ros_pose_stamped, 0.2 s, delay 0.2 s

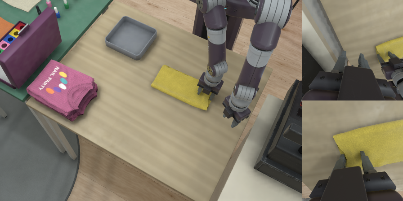R 333 145 18, 0 -6 -100, 4 -100 6, 48. L 462 293 145, 0 0 -100, -50 -87 0, 41. Base. Camera 1090 299 1300, -42 -24 -88, -50 87 0
right_pose: {position: {x: 0.3325, y: 0.1454, z: 0.0184}, orientation: {x: 0.999, y: 0.017, z: -0.002, w: 0.032}}
right_gripper: {position: 0.0484}
left_pose: {position: {x: 0.4617, y: 0.2933, z: 0.1455}, orientation: {x: -0.967, y: 0.257, z: 0.001, w: 0.001}}
left_gripper: {position: 0.0405}
base: {forward: 0.0000, left: 0.0000, turn_left: 0.000}

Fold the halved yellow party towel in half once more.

right_pose: {position: {x: 0.3328, y: 0.1447, z: 0.0149}, orientation: {x: 0.999, y: 0.017, z: -0.002, w: 0.032}}
left_pose: {position: {x: 0.4617, y: 0.2933, z: 0.1454}, orientation: {x: -0.967, y: 0.257, z: 0.001, w: 0.001}}
base: {forward: 0.0001, left: -0.0001, turn_left: 0.000}
